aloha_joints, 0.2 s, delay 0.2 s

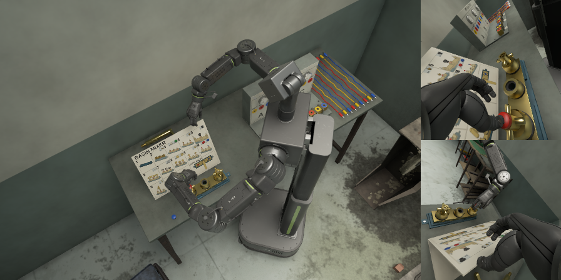R joints 83 49 -89 107 99 -53 -24, 476 -97 309, -1 -1 -100, 22 98 -1, 39, tips 13 13 105, 20 65 105, 5 65 105, -8 34 55, -18 33 50. L joints 52 47 -74 88 101 -64 -78, 453 170 137, 1 2 -100, 25 97 2, 34, tips 13 -15 104, 20 -62 105, 5 -62 105, -8 -34 55, -18 -33 50. Torso joints 922. Base. Camera 57 791 1692, 20 -49 -85, -96 -26 -8
[0.900, 0.825, -1.286, 1.528, 1.762, -1.118, -1.360, 0.42, 0.013, -0.015, 0.104, 0.020, -0.062, 0.105, 0.005, -0.062, 0.105, -0.008, -0.034, 0.055, -0.018, -0.033, 0.050, 1.444, 0.860, -1.551, 1.874, 1.720, -0.930, -0.424, 0.49, 0.013, 0.013, 0.105, 0.020, 0.065, 0.105, 0.005, 0.065, 0.105, -0.008, 0.034, 0.055, -0.018, 0.033, 0.050, 0.922, 0.000, 0.000, 0.000]

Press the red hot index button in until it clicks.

[0.940, 0.846, -1.250, 1.460, 1.821, -1.138, -1.346, 0.58, 0.013, -0.009, 0.105, 0.020, -0.069, 0.105, 0.005, -0.069, 0.105, -0.008, -0.034, 0.055, -0.018, -0.033, 0.050, 1.447, 0.865, -1.551, 1.884, 1.717, -0.930, -0.417, 0.49, 0.013, 0.013, 0.105, 0.019, 0.066, 0.105, 0.006, 0.066, 0.105, -0.008, 0.034, 0.055, -0.018, 0.033, 0.050, 0.921, 0.000, 0.000, 0.000]
